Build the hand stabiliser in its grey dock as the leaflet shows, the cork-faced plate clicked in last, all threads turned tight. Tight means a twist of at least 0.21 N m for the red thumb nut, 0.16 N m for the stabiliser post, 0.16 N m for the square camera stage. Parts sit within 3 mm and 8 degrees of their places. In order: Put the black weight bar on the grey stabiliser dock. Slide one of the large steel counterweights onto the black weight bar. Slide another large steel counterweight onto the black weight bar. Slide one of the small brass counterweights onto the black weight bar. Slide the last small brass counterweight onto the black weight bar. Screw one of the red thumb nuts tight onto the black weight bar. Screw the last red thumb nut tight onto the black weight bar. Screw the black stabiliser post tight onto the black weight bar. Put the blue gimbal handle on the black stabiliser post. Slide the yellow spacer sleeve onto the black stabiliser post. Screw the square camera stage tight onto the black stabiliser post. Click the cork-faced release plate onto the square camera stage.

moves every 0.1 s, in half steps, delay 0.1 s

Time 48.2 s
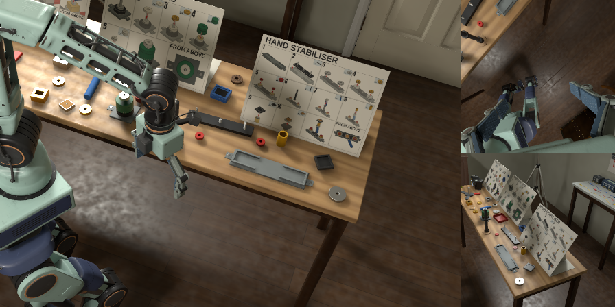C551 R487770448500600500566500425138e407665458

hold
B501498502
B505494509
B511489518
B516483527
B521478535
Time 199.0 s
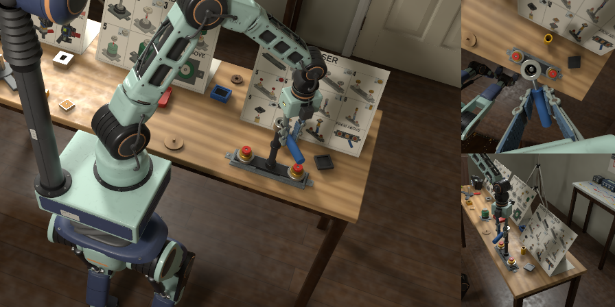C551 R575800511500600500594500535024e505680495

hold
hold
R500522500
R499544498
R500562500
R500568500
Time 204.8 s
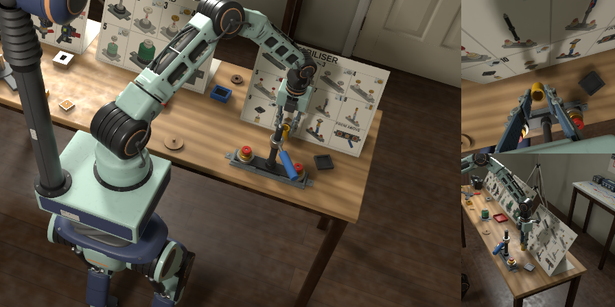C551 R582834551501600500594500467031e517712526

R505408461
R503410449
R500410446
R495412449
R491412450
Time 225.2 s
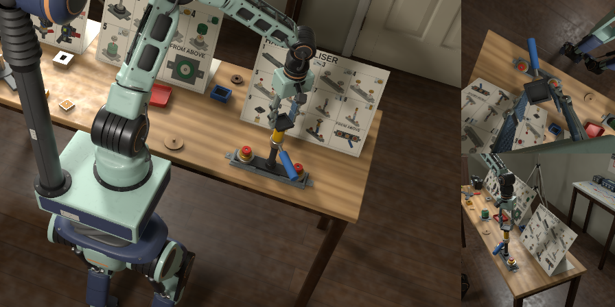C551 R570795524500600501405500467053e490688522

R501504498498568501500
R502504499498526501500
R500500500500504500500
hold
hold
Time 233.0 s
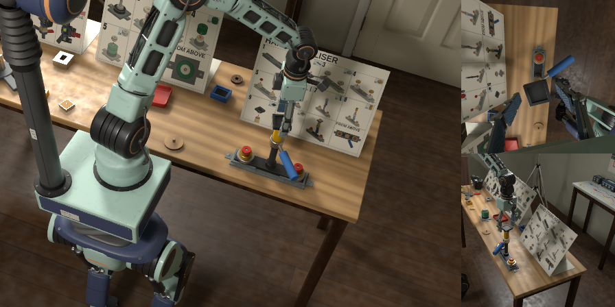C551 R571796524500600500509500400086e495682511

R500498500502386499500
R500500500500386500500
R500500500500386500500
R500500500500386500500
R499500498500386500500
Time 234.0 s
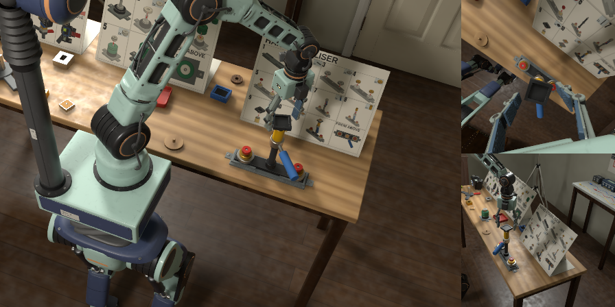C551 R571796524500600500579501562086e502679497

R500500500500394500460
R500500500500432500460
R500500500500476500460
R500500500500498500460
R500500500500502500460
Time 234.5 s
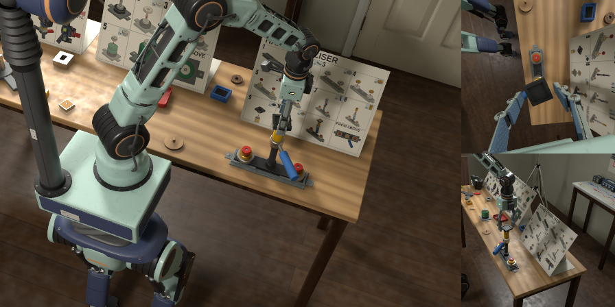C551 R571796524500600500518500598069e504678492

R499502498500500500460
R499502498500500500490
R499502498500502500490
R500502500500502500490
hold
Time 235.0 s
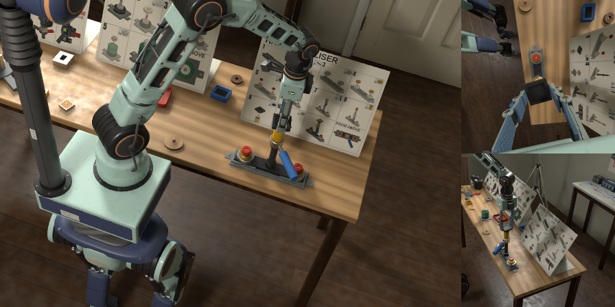C551 R571796524500600500518500598054e504678492

hold
hold
hold
R499502498500548500500
R499502498500596500500
R498502501500614500500
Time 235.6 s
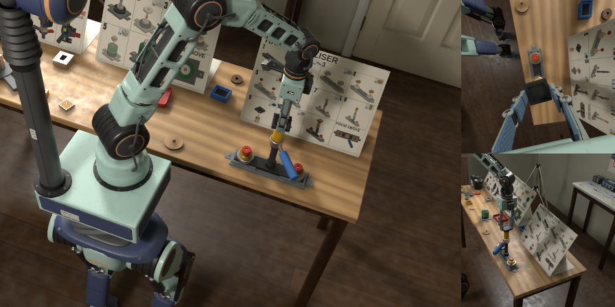C551 R571796524500600500532500595053e503678493

R498502501500616500500
R498502501500616500500e488506531
R500504500501616502500
R500504500501616502500
R500504500498614501500
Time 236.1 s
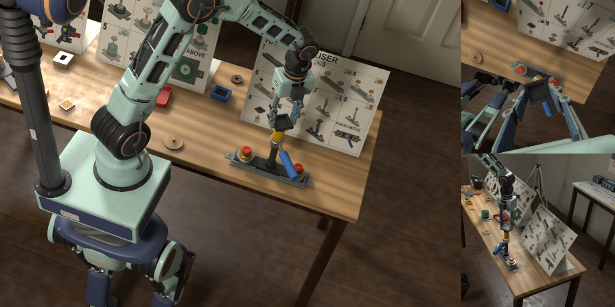C551 R571796524500600500599500516053e500679499

R501504502499616502500
R501504502501618502500
R502504499500616500500
R502504499500616500500e488512535
R502504499500616500500
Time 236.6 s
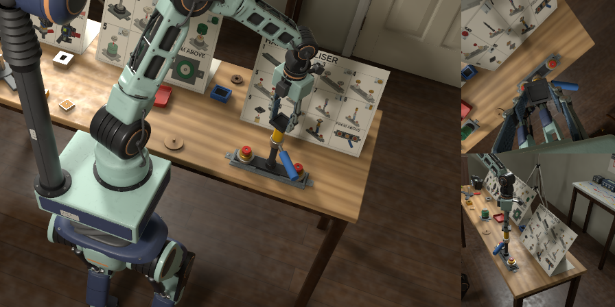C551 R570796524500600500561500421053e497681506

R502506499500616500500
R504506499500616500500
R504506499500618500500
R504506499500616500500
R503506497500618500500
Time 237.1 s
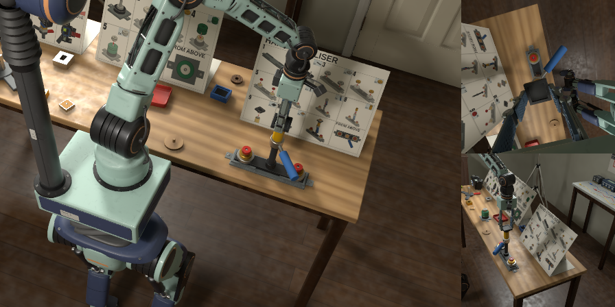C551 R570796524500600500459500409053e494684515

R503506497498618501500e487526546
R501506498498616501500
R501508498498616501500
R501508498499610502500
R501506498499576502500
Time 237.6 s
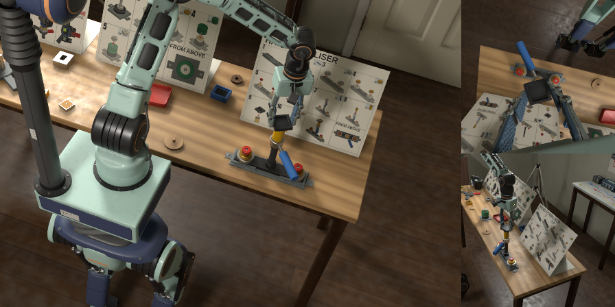C551 R571796524500600501400500495053e490690525

R501506498498540501500
R501506496498520501500
R501506496501516502500
R501506496499512502500
hold
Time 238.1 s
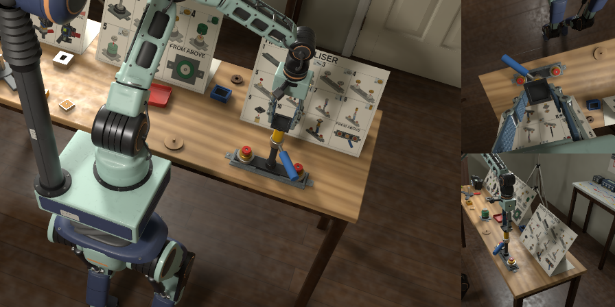C551 R571796524501600501406500534053e489692529

hold
R501506498500504500500
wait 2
R501506496500506500500
R501506496500508500500
hold
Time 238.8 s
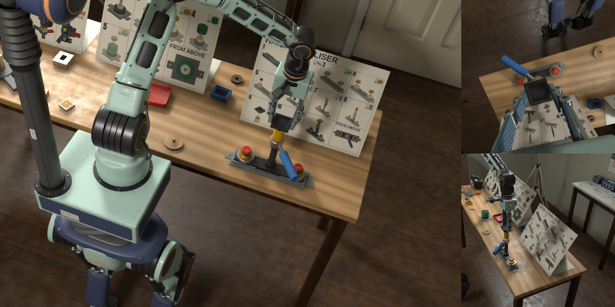C551 R571796524500600500406500535053e489693529

hold
R501506498500506500500
R501506498500504500513
hold
hold
hold
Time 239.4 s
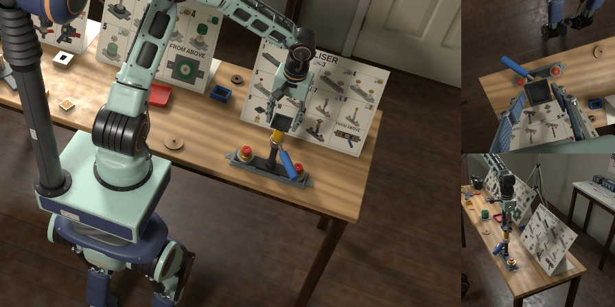C551 R571797524500600500407500536066e489693529

hold
hold
R498482501500498500488
R492464502500496500500e484490495
R467462510500490500500
R437472521501482502500
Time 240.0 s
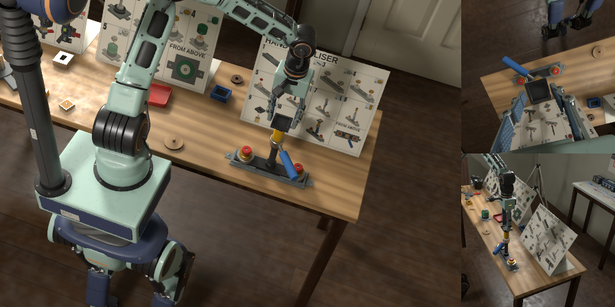C551 R570793524501600500407500535055e487692528

R414488528500474500500
R401502532498468501500
R397512533498462501500
R397516533498458501500
R397520533501456502500
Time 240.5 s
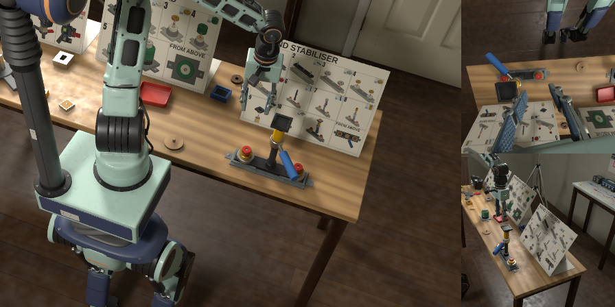C551 R548790531501600500401501511054e469682521

R399522533501456502500e447478464
R399524533499452502500
R397524533499448502500
R399526533501448502500
R401526532501448502500
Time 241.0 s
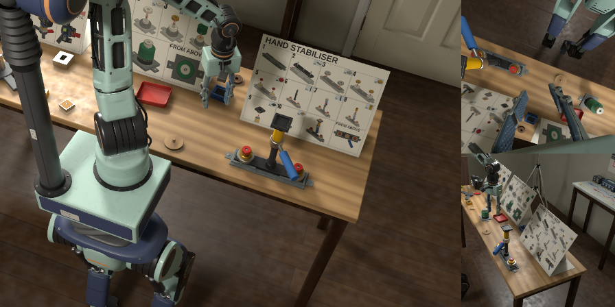C551 R520796540500600500406500467054e454676510

R399526533500444500500
R399526533500444500500
R399528533501442502500
R401528532501442502500
R401528532501442502500
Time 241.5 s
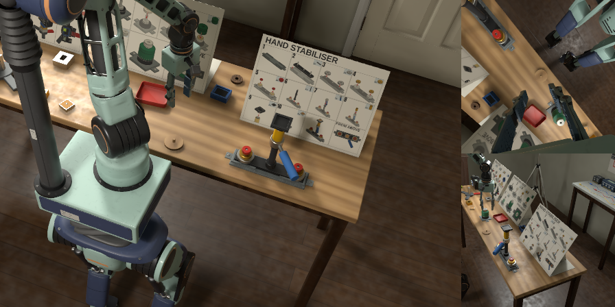C551 R493804549501600500435500424054e448674503

R401528532501444502500
R399528533501444502500
R399530533501442502500
R399530533501444502500
R404528534501446502500
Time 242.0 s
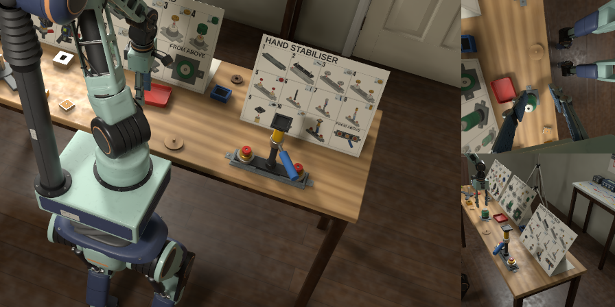C551 R466812558501600499484499401054e440676505

R401530532501446502500e462524520
R403532532501448502500e461526522
R402534534501450502500e461528524
R404534534501454502500e464530526
R403536532501456502500e463534524
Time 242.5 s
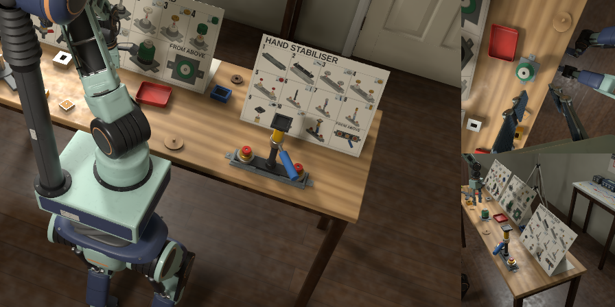C551 R439821567501600499534499406054e430683511

R403538532502456501500e462538526
R405542533502460501500e460542527
R409544532501464502500e460546527
R416550528501468502500e463550528
R432552523501476502500e468548526
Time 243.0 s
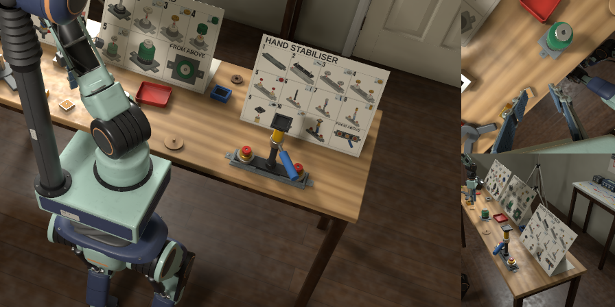C551 R413832575501600499567499426054e418695518

R457546515501484502500
R480534508502490501500
R495518504
R500506500501500502500
hold
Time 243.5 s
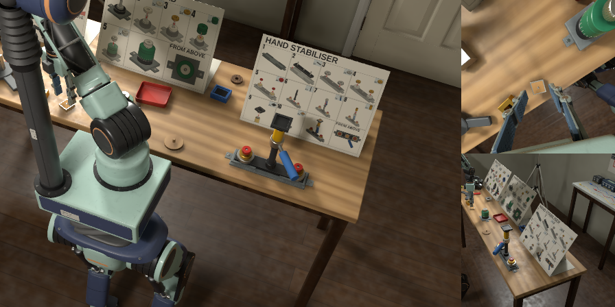C551 R402842578501600500577499436054e412704523

hold
hold
R502518499
R502536501500500500495
R502540501
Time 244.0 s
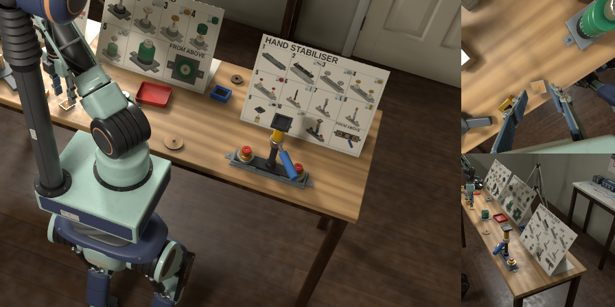C551 R402843578500600500577500436054e413705524

R501530502
R500516500
R500506500
hold
R500500500500500500460
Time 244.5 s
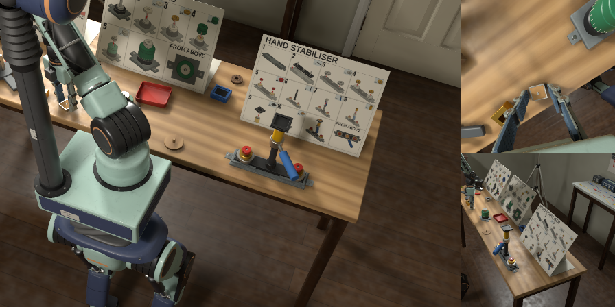C551 R403850579500600500577500436049e412709527

R500500500500500500460
R500500500500500500460
R500500500500500500462
hold
hold
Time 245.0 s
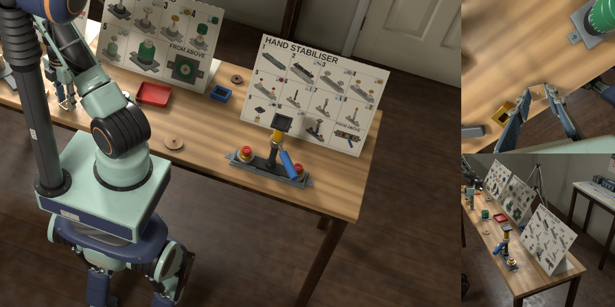C551 R403850579500600500577500436037e412709527

hold
hold
R500480500
R507458496
R530444482
R557442468500498500500
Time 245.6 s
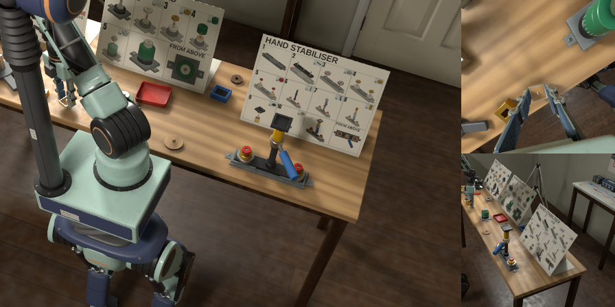C551 R404844578500600500577500436037e413706525

R577446458500496500500
R585452451500496500500
R589458450498496499500
R589462450498494499500
R589466450498494499500
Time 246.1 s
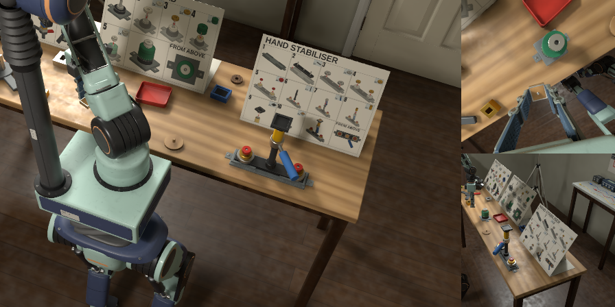C551 R425831566499600501579501439037e427689518

R591466449499494498500
R592468451499494498500
R594468453499494498500
R595466454498494499500
R593466455498494499500e546472459
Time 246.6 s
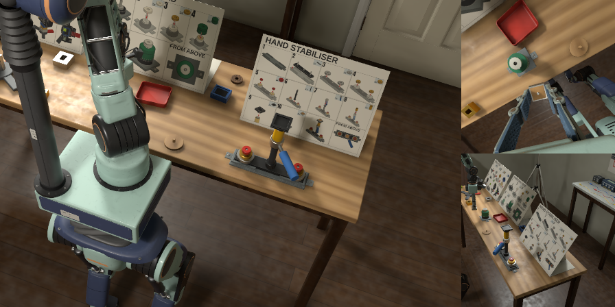C551 R450822552499600501583501444037e444677508

R595468456498494499500
R596468458499494498500
R597468462499492498500
R598466464499492498500
R601466467499494498500
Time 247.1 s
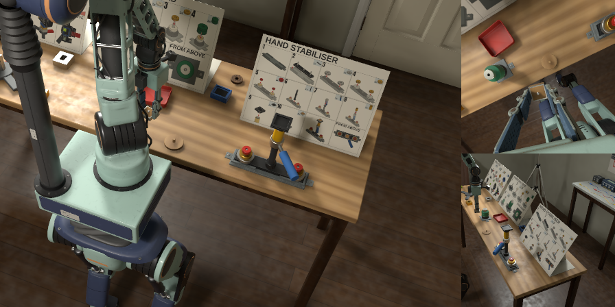C551 R476812541499600501586501449037e458670496

R601468469498494499500
R603468473498494499500
R604466477499494498500
R606466478499492496500
R605466481499492496500
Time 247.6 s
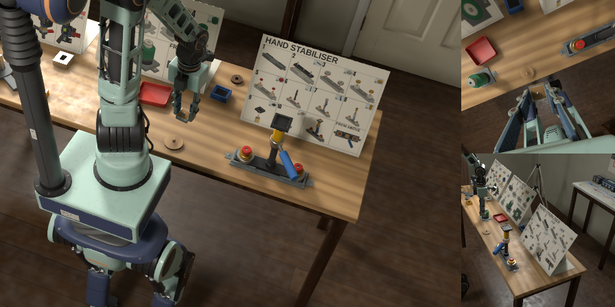C551 R503803533499600501589501454037e467667488

R605466483499494498500
R606466484499494498500
R605468487499494498500
R605468489499494498500e524514539
R605468489499496498500e530516543
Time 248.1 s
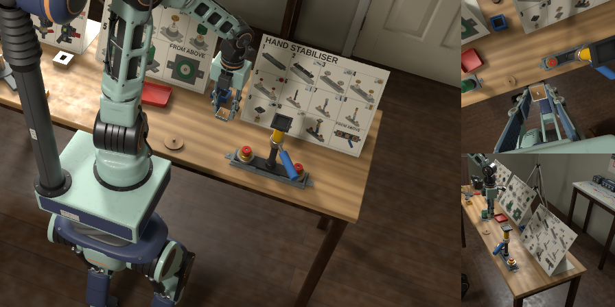C551 R531794528499600500592501460037e473669492

R605468489499496498500e538520541
R605474487499496498500e545522539
R605478487501496498500e553526538
R599488489502496499500
R589498490499496498500
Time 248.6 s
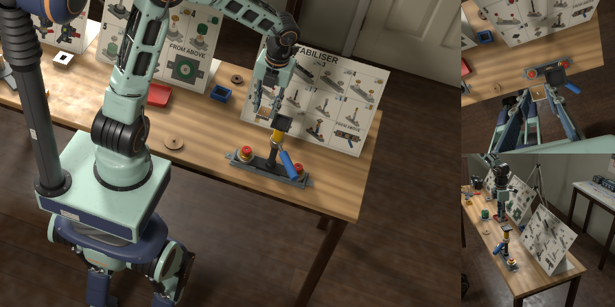C551 R560787525499600500593501464037e484674503

R558514493499498498500
R527522498
R508516500
hold
hold
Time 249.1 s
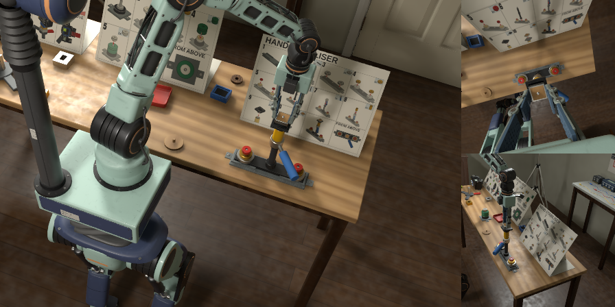C551 R571790524500600500594500465037e494680509

hold
hold
R501504502500498500500
R501508502
R501512502
R500514500
